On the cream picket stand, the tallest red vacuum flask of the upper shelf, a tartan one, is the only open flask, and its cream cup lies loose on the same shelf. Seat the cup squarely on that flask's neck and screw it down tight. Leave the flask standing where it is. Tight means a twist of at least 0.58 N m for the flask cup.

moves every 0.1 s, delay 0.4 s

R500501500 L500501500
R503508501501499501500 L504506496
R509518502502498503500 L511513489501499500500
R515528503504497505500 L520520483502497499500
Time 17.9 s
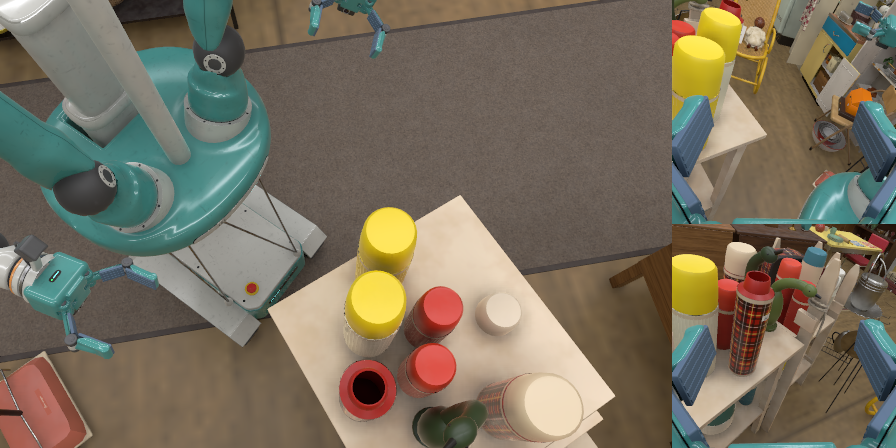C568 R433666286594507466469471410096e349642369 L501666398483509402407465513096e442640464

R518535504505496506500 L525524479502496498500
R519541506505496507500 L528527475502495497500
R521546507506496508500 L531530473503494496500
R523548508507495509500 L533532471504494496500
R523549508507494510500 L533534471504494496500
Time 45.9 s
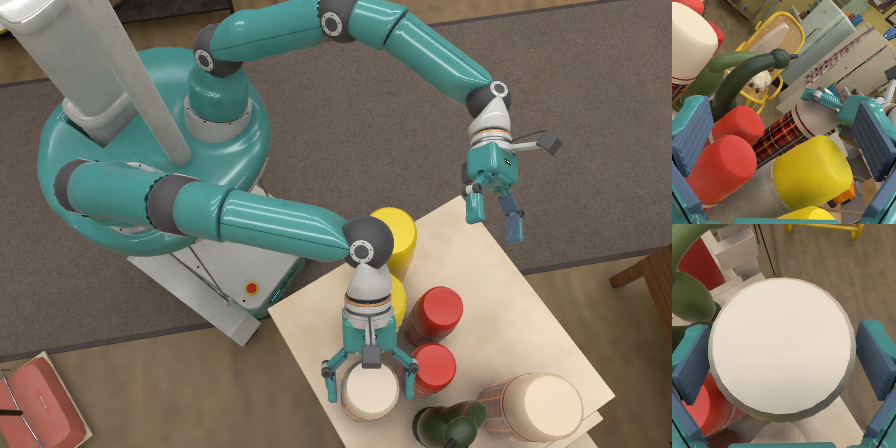C568 R511694264505562421400500494096e440673329 L557679321495500400428431503096e500673419

R500500502500481500500
R501501501500481500500
R501501501501481500500
R501501501501481499500
R501500501500481499500
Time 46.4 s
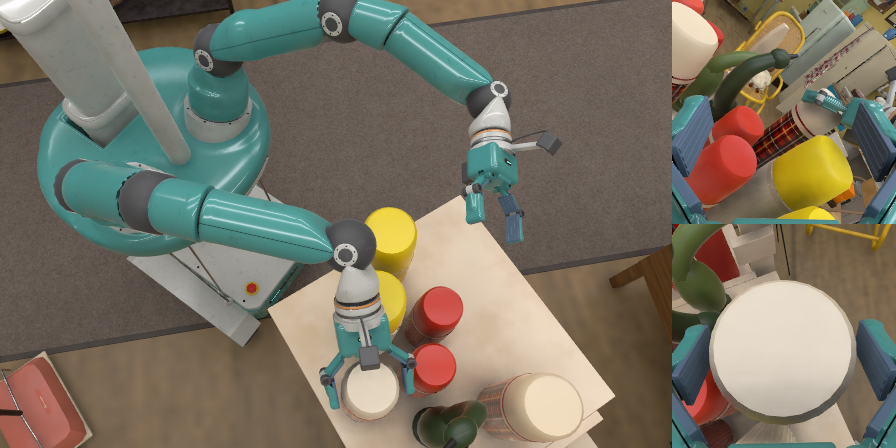C568 R511693264518561423403500477096e432664327 L557679321495500400428431503096e500673419

R501500502500481500500
R501501502500481500500
R501501502500481500500
R500501501501481500500
R500500502501481500500
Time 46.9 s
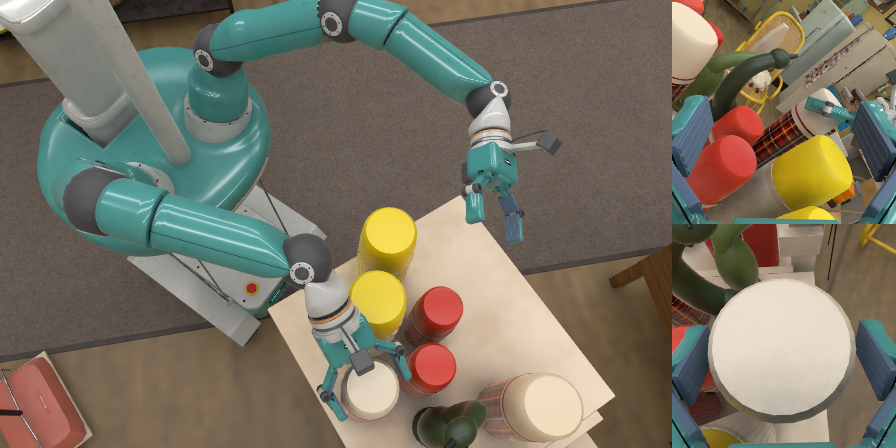C568 R512694264543561434416500445096e418656323 L557679321495500400428431503096e500673419

R500501502500482500500
R500500501499488500500
hold
hold
R500500501500500500471
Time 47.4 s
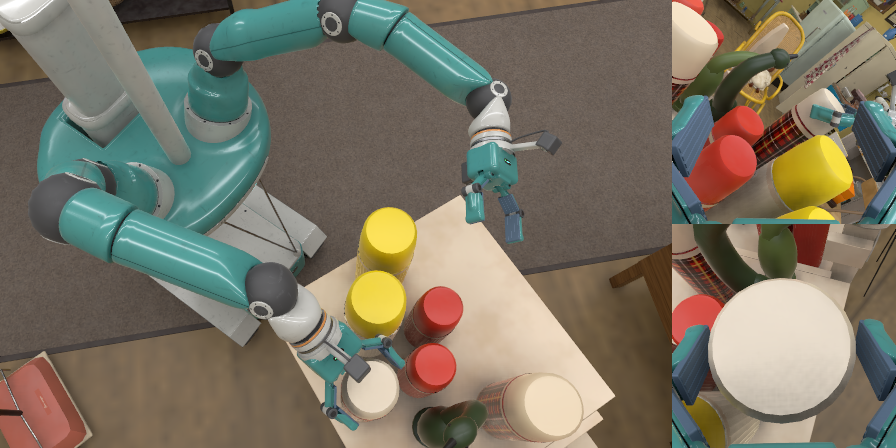C568 R513694265563562453440500420096e410653319 L557679321495500400428431503096e500673419

hold
hold
hold
hold
hold
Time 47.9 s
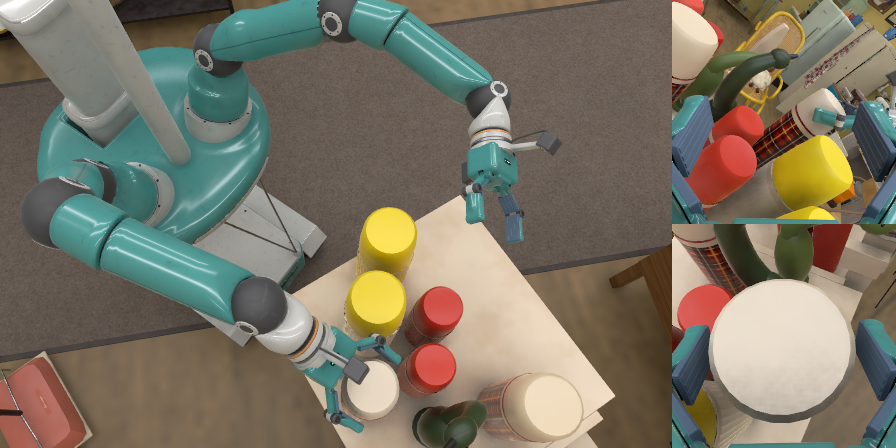C568 R513693265567562459449500414095e408654318 L557679321495500400428431503096e500673419

R499502500
R500507499501500500500
R501512499501501501500
R500513499501508501500
R500513498502515501500
R499513498502519501500
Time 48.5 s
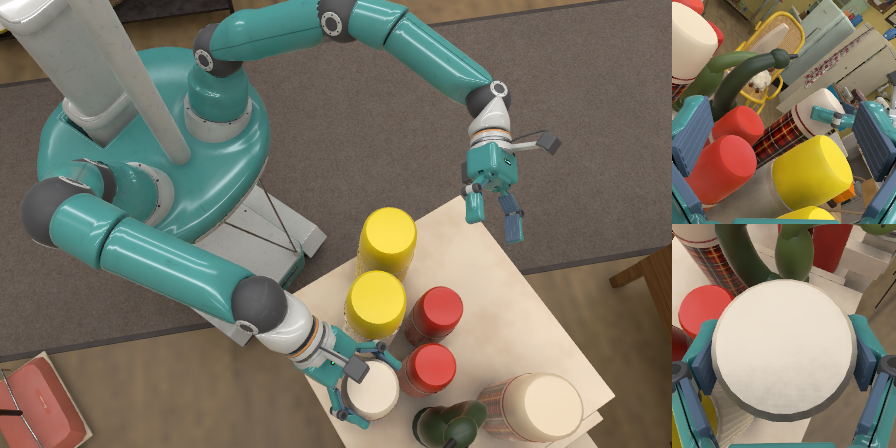C568 R513693265568561459449499414080e408653318 L557679321495500400428431503096e500673419

R499513498502520501500
R499513498502520501500
R499513498502520501500
R498513498501520501500
R498513498501520501500
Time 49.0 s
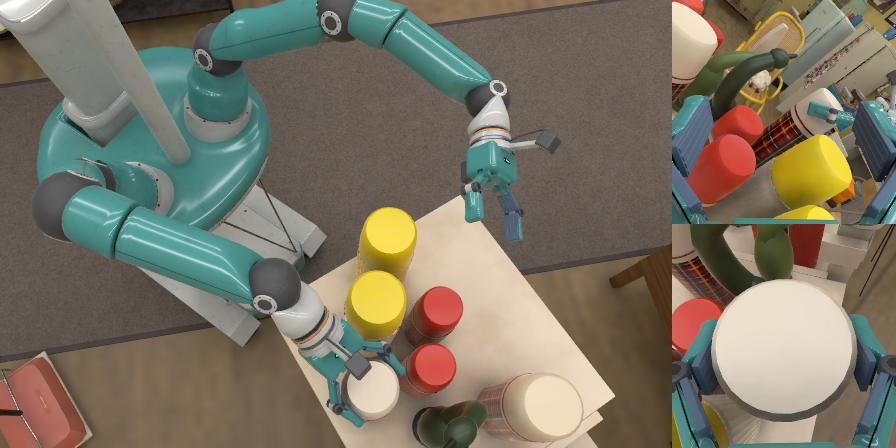C568 R513693265558561446432500426080e411654319 L557678322495500400428431503096e500673419

R498513498501520501500
R498513498501520501500
R498513498501520500500
R498513499501520500500
R499513499501520501500
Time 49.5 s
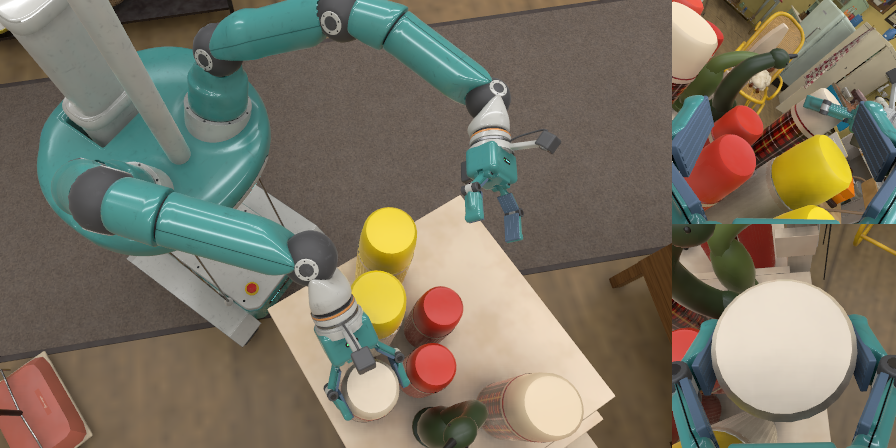C568 R512693264536561430411500454080e421657323 L557678322495500400428431503096e500673419

R499513499501519501500
R499513499501512500500
R499513500501505500500
hold
R501513499
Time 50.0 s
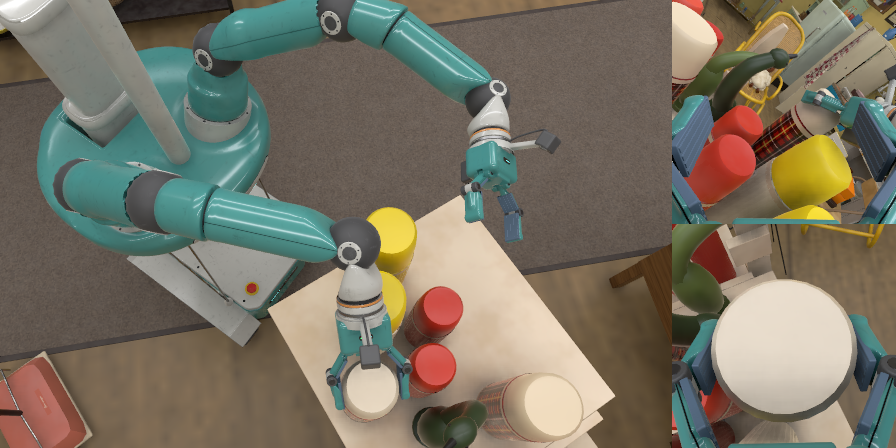C568 R511693264510562422401500487080e435668327 L557678322495500400428431503096e500673419

hold
hold
R500508500
R499503500500501500516
R500502500
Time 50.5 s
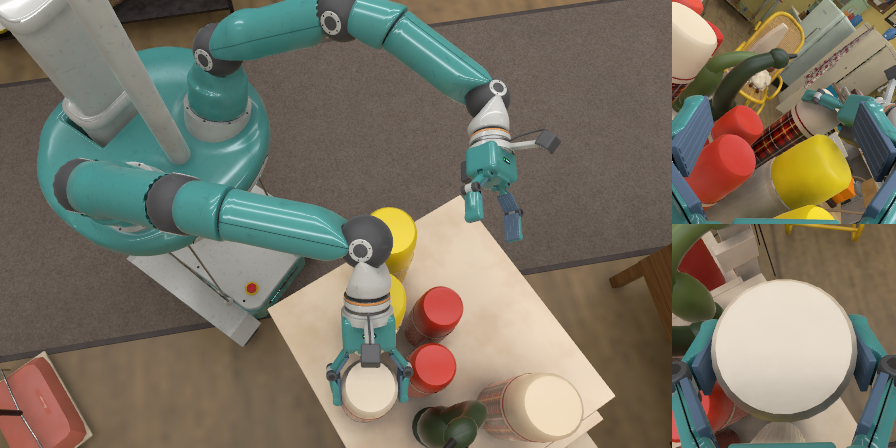C568 R511693264505561421400500494080e440673329 L557678322495500400428431503096e500673419

R499502500500500500500
hold
hold
hold
hold
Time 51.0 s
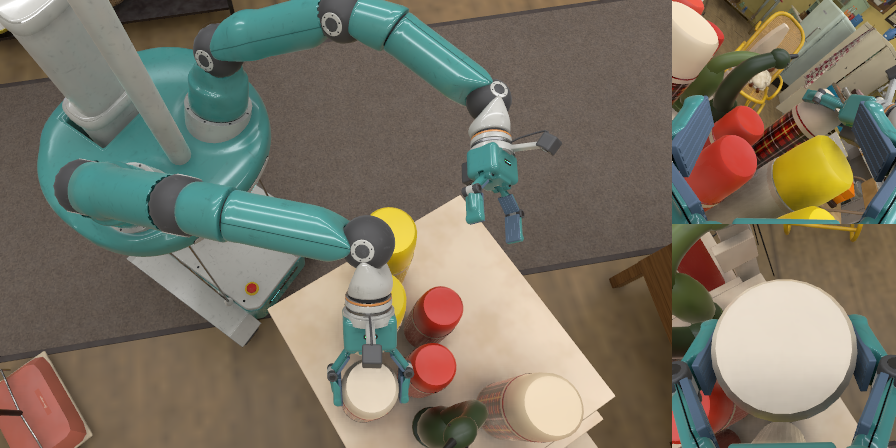C568 R511693264504561421400500495080e441673329 L557679321495500400428431503096e500673419

hold
R500500501500499500500
R501500500500492500500
R501500500500485500500
R499500501500482500500
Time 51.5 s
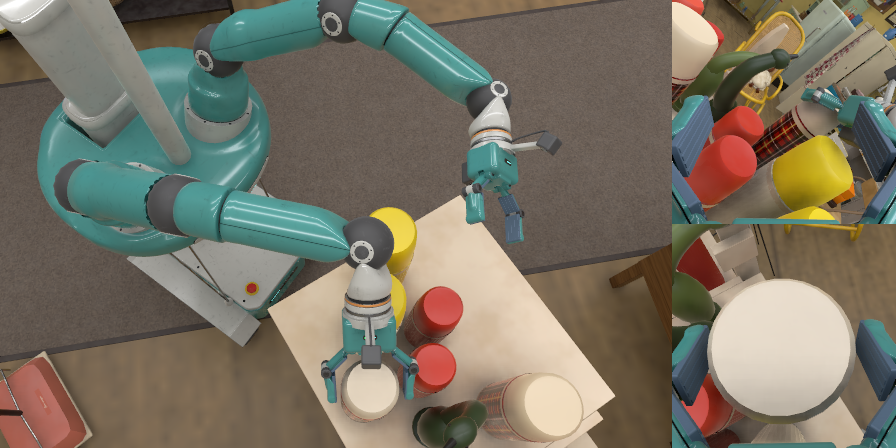C568 R511694264504562421400500494096e440673329 L557679321495500400428431503096e500673419

R500500502500481500500
R502501501500481499500
R502501500501481499500
R501501501501481500500
R500500502500481500500
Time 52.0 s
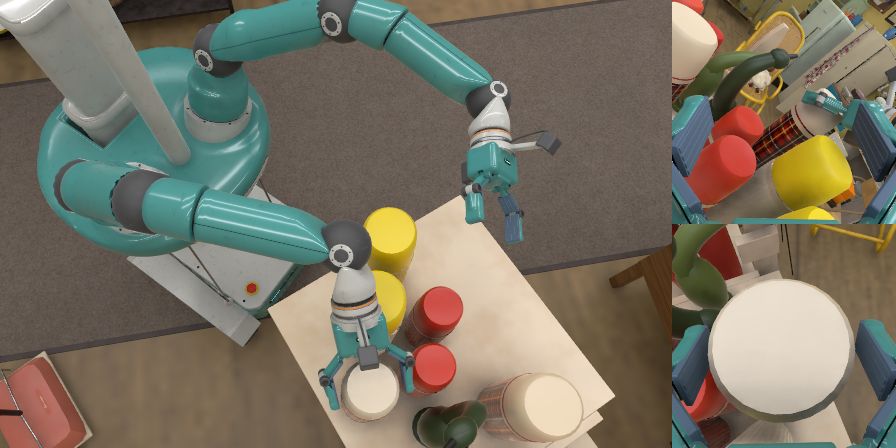C568 R511694264520561424404499474096e431664327 L557678321495500400428431503096e500673419

R501500502500481500500
R501501501500481500500
R501501501501481500500
R500501502501481500500
R500500502500481500500
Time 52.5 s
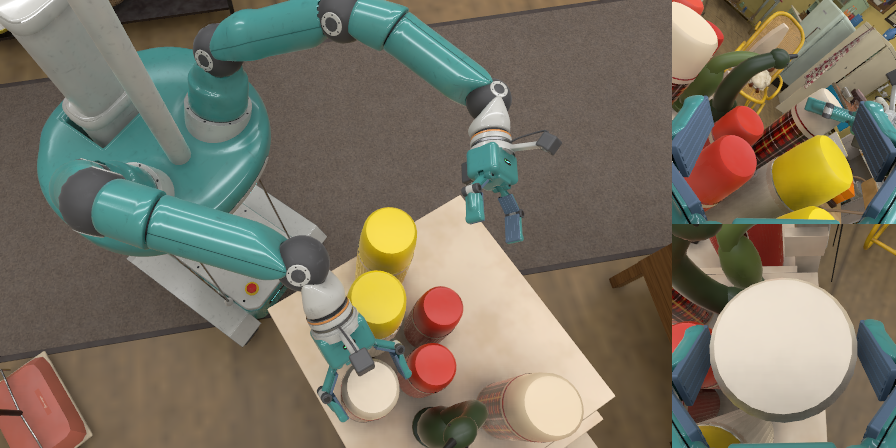C568 R512694264545561436418500442096e418656323 L557679321495500400428431503096e500673419

R500501502500482500500
R500500501500488499500
hold
hold
R499501501500500500471
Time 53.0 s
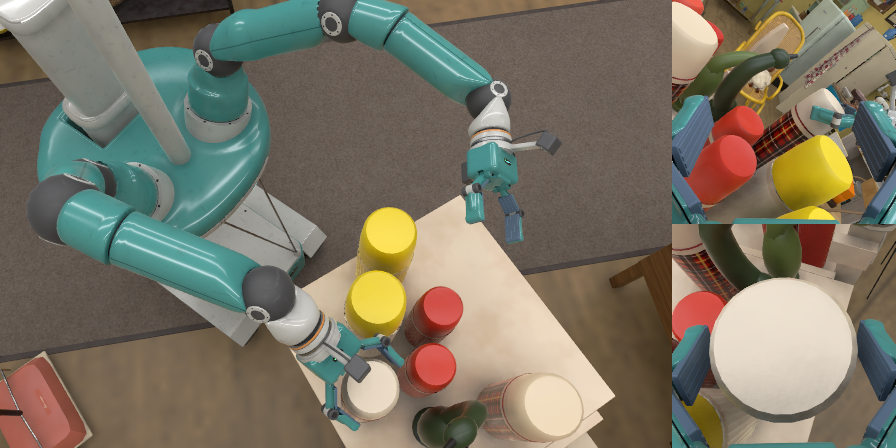C568 R513694265564562455443500418096e410654319 L557679321495500400428431503096e500673419

hold
hold
R500500501
hold
hold
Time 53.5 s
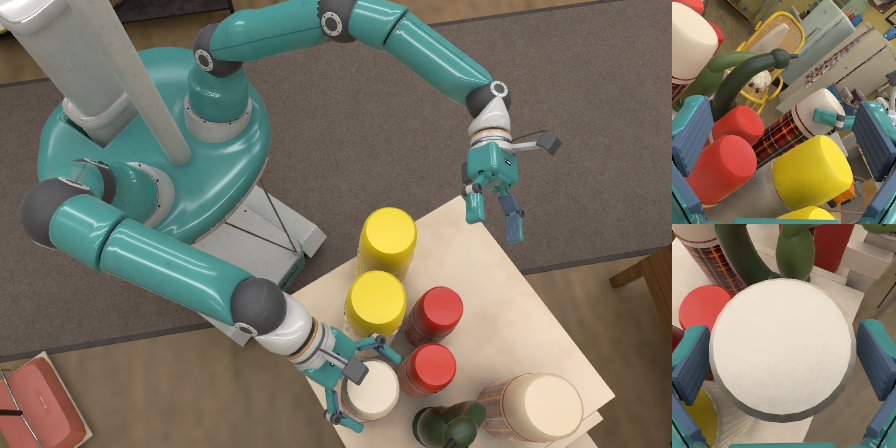C568 R513694265568561460449500414096e408654317 L557679321495500400428431503096e500673419

R499502500
R500506499500500501500
R500511499500502502500
R500513498501508502500
R500513498501515502500
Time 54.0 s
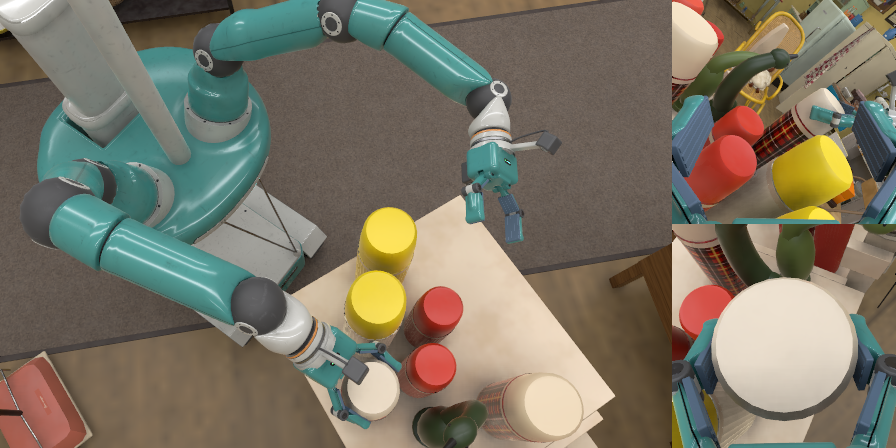C568 R513694265568561460449500414078e408654317 L557679321495500400428431503096e500673419

R499513497501519502500
R499513497501520502500
R499513497501520502500
R499512497501520501500
R498512497500520501500
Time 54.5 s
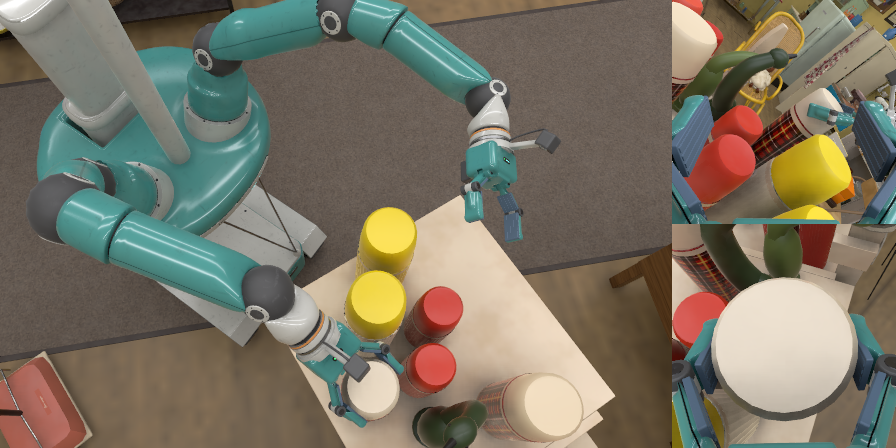C568 R513694265562562451437500422078e410654319 L557678322495500400428431503096e500673419

R498512497500520501500
R498512498501520501500
R498512498501520501500
R498512499501520501500
R498512499501520501500
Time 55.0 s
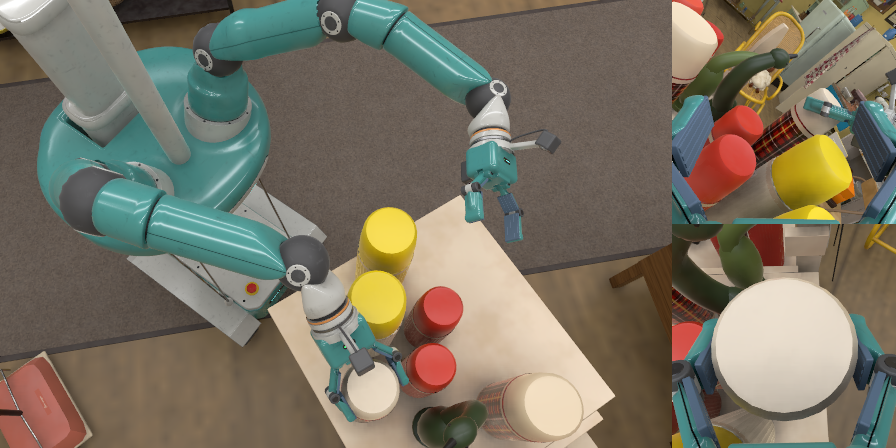C568 R512694264541561433414500448078e418656323 L557678322495500400428431503096e500673419

R498512499501520501500
R498512499501518501500
R498512500501512501500
R499512500
hold
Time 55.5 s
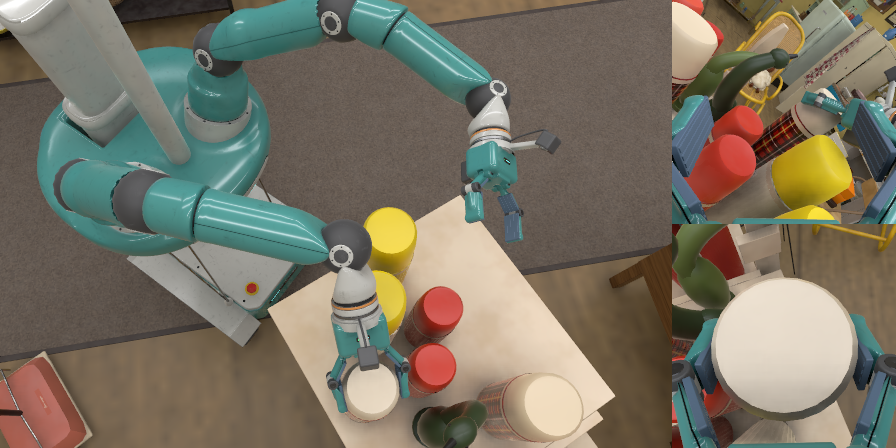C568 R511694264516562423402501481078e432665326 L557678322495500400428431503096e500673419

hold
R500507500500500501500
R499502500500500501518
R499501500
hold
hold
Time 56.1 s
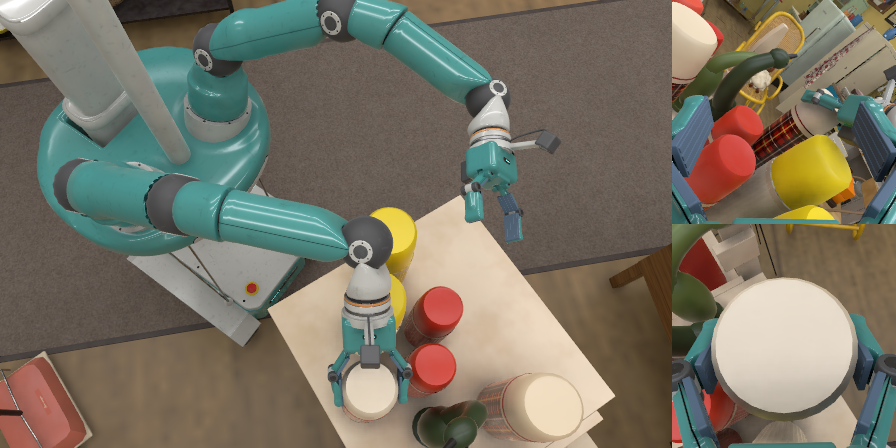C568 R511694264505562421400501494078e440673329 L557678322495500400428431503096e500673419

hold
hold
R500500501500499500500
R500498501499493500500
R500494502498485500500
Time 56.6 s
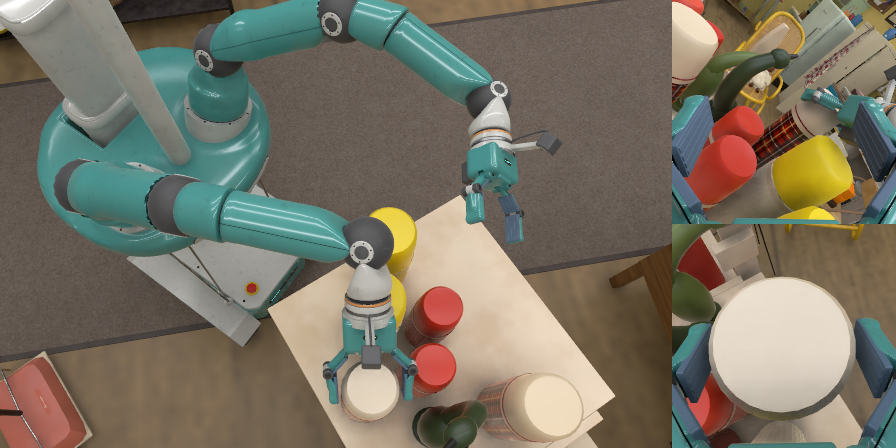C568 R511694264505562422400500494096e440673329 L557679321495500400428431503096e500673419

R499489503497481499500
R499486505497481499500
R499484506497481499500
R499482506496481498500
R498482505496481498500
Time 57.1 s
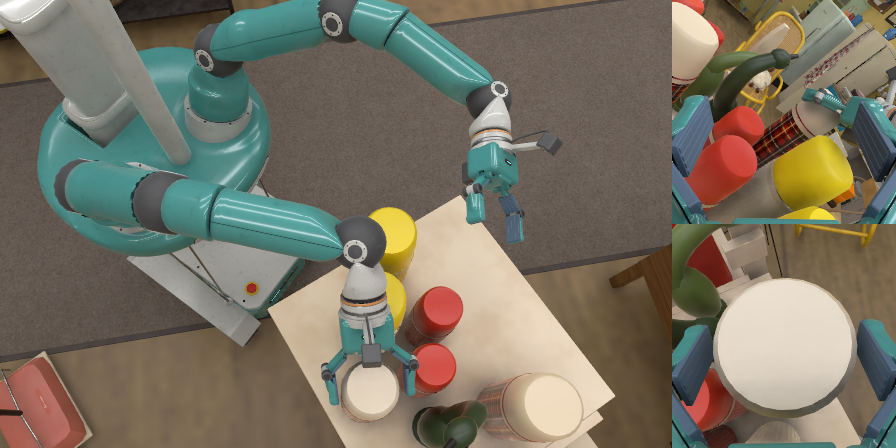C568 R511693264513561421401500484096e435667328 L558679321495500400428431503096e500673419

R497484504497481498500
R497488503498481498500
R498492502498481498466
R499497501499481499500
R499500500500481499500
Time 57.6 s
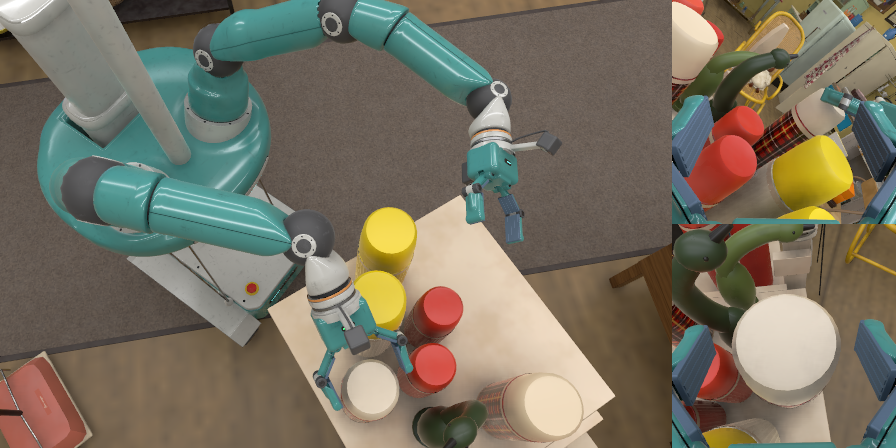C568 R511684266541555427413500451096e417654326 L557679321495500400428431503096e500673419

R499501500500481499500
R499501500499482499500
R499499500499489499500
R499500500
R499501501500499500500
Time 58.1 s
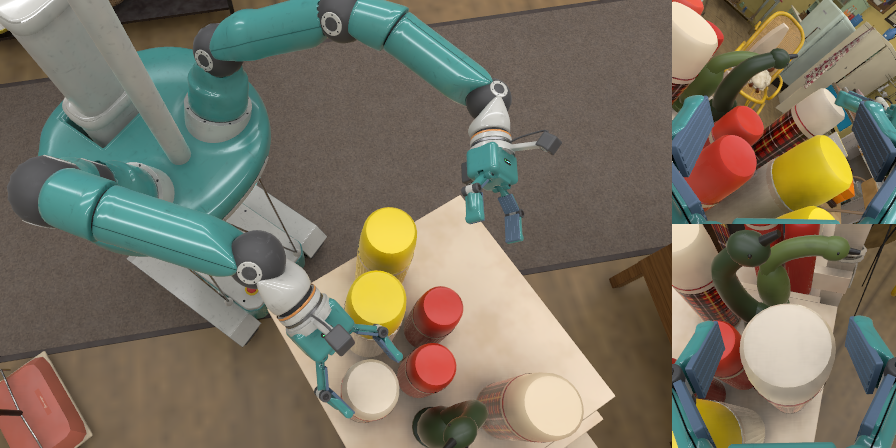C568 R510680267565551444435500424080e404649323 L557679321495500400428431503096e500673419

hold
hold
hold
hold
R500503500
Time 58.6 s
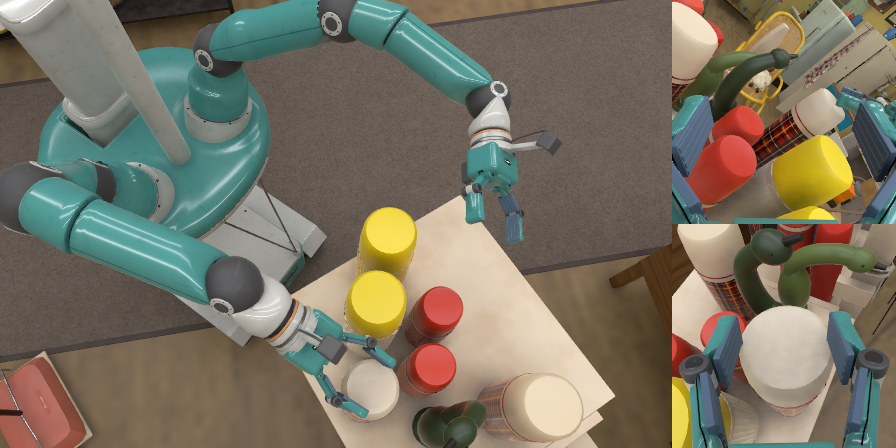C568 R510680267574550455449500414062e401649321 L557679321495500400428431503096e500673419

R500507499
R500512499
R500513500
R500512500
hold
hold
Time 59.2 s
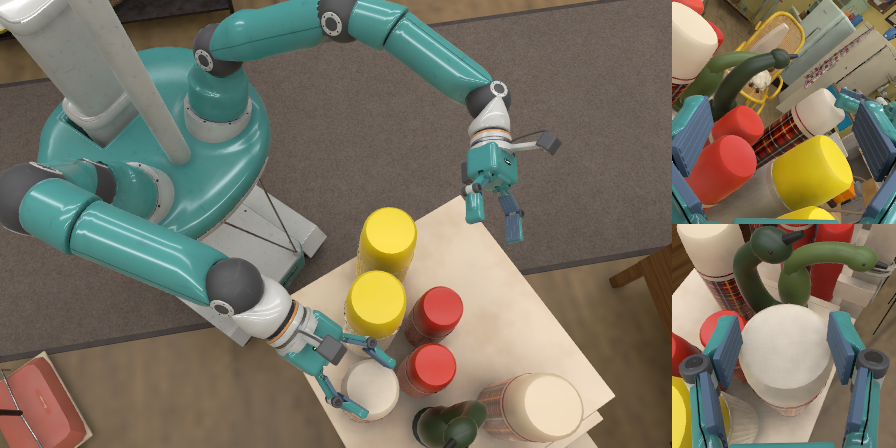C568 R510681267574550456449500414062e401649320 L557679321495500400428431503096e500673419

R501514499
R501516499502501502500
R501517499502508502500
R502517500502515503500
R502517500502518503500
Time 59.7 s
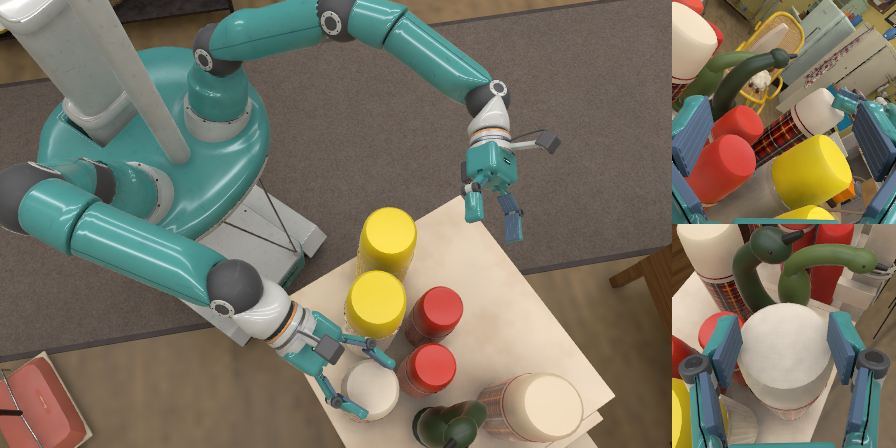C568 R510682267575548455449500414062e401649320 L557678322495500400428431503096e500673419

R502517499503519502500
R502517499503519502500
R502516499503519502500
R502516499503519502500
R502516499503520502500
